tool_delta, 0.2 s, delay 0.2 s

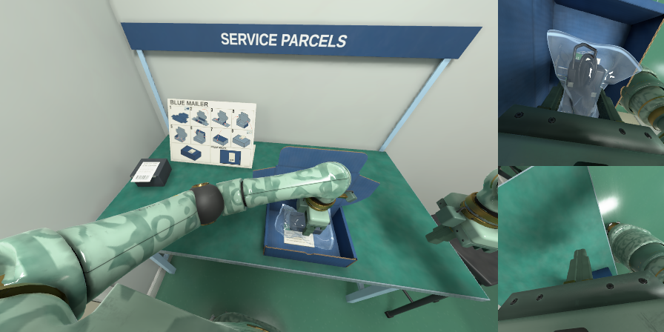R 476 433 173, 0 100 0, -28 0 -96, 0. L 176 491 246, -2 100 1, -14 1 -99, 56. Base. Head 16 45. Camera 589, 0 70 71, 100 0 0

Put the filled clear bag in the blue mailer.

R499500499500500500501 L501500561500500500496 E500500
